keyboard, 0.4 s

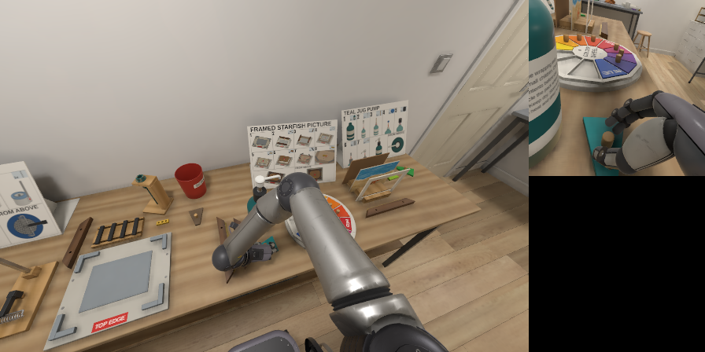R 2 668 304, 9 81 58, 99 0 -15, 25, tips 13 20 105, 20 58 106, 6 58 105, -8 34 55. Base. Camera 696, 0 71 70, 100 0 0

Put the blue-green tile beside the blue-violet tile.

> f1 x10 thumb 0 6 0 index 0 -6 0 middle 0 -5 0
